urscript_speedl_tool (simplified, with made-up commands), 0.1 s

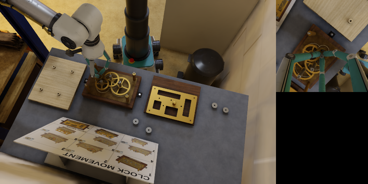R -169 800 413, -5 99 -11, 13 11 99, 8, tips 0 -11 199, 9 5 199, -8 5 198. Base. Camera 872, 0 93 38, 100 0 0

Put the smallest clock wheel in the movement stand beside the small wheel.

speedl(in_tool([-0.001, -0.002, 0.012, 0.00, 0.00, 0.00]), a=5)
rq_move(255)
set_thumb([0.000, 0.000, 0.000])
set_index([0.000, 0.000, 0.000])
set_middle([0.000, 0.000, 0.000])
set_base([0.000, 0.000, 0.00])
